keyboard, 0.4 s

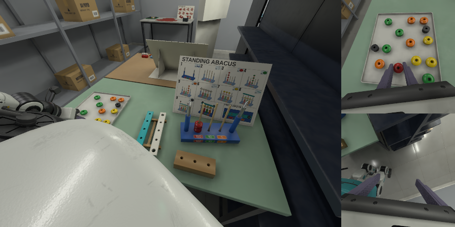R 366 206 -200, 0 100 0, 70 0 -72, 128. L -446 470 424, -1 86 50, 100 0 1, 34. Base. Head 46 44. Camera 492, 0 69 72, 100 0 0

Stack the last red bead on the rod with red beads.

L> d15 r33 w3 x33
